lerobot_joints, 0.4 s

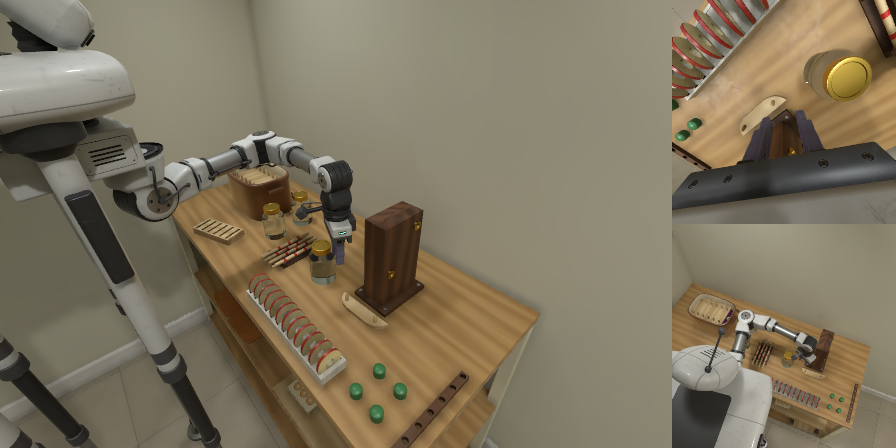R joints -11 91 87 116 87 93 109, 543 -317 951, 0 1 -100, 55 83 1, 34. Torso joints 666. Base. Camera 73 -778 1456, 61 60 -53, 68 -73 -4
{"j1.pos": -11.5, "j2.pos": 91.5, "j3.pos": 86.6, "j4.pos": 116.1, "j5.pos": 87.0, "j6.pos": 92.9, "j7.pos": 108.7, "grip.pos": 31, "t1.pos": 666.5, "forward.pos": 0.0, "left.pos": 0.0, "turn_left.pos": 0.0}

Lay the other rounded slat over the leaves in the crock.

{"j1.pos": -6.2, "j2.pos": 88.0, "j3.pos": 91.9, "j4.pos": 113.3, "j5.pos": 92.6, "j6.pos": 89.5, "j7.pos": 106.7, "grip.pos": 31, "t1.pos": 664.0, "forward.pos": 0.0, "left.pos": 0.0, "turn_left.pos": 0.0}
